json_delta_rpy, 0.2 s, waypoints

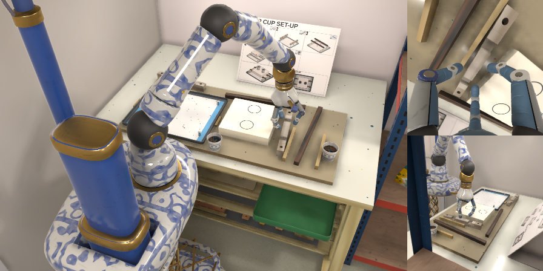R 474 -309 80, 1 -11 -99, -6 99 -12, 53, tips 0 -34 147, 30 17 146, -30 17 146. Base. Camera -614 -458 995, 68 29 -67, 36 -93 -4

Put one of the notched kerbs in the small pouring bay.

{"arm": {"position": {"x": -1.7, "y": 0.9, "z": -9.2}, "thumb": {"thumb_x": 0.0, "thumb_y": 0.0, "thumb_z": 0.1}, "index": {"index_x": 0.5, "index_y": 0.2, "index_z": 0.4}, "middle": {"middle_x": -0.5, "middle_y": 0.2, "middle_z": 0.4}}, "base": {"forward": 0.0, "left": -0.1, "turn_left": 0.0}}
